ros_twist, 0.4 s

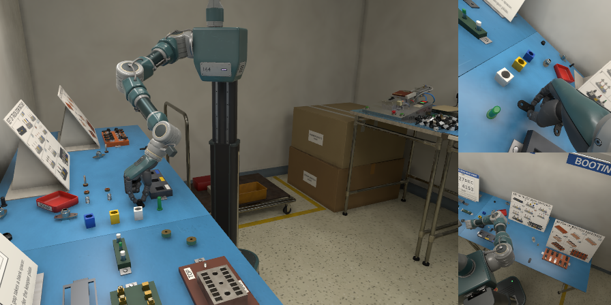R 634 -68 917, 0 0 -100, 68 -74 0, 2, tips 15 35 125, 15 61 125, 6 44 74, -10 40 65, -21 39 59. Base. Camera 1518 475 1389, -92 -26 -30, -27 96 1

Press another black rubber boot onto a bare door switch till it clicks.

twist: {linear: {x: -0.017, y: -0.012, z: 0.092}, angular: {x: 0.04, y: -0.02, z: -0.17}}
gripper: {position: 0.000}
thumb: {thumb_x: 0.001, thumb_y: 0.012, thumb_z: -0.005}
index: {index_x: 0.003, index_y: -0.008, index_z: -0.003}
middle: {middle_x: 0.000, middle_y: 0.001, middle_z: -0.005}
ring: {ring_x: 0.000, ring_y: 0.000, ring_z: -0.006}
little: {little_x: 0.002, little_y: 0.000, little_z: -0.007}
cmd_vel: {linear: {x: 0.000, y: 0.000}, angular: {z: 0.000}}
